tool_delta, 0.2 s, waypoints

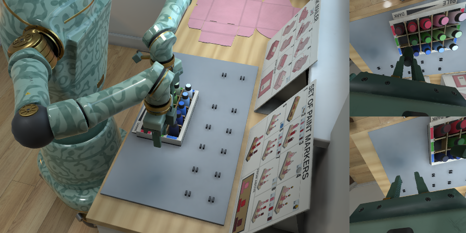R -48 816 675, 0 100 0, 28 0 96, 36. L -29 821 830, 9 99 -8, 66 1 76, 20. Base. Camera 983, -1 74 68, 100 1 0

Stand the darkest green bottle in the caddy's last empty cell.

R500499500500500500500 L510478517500500500496 B500500500
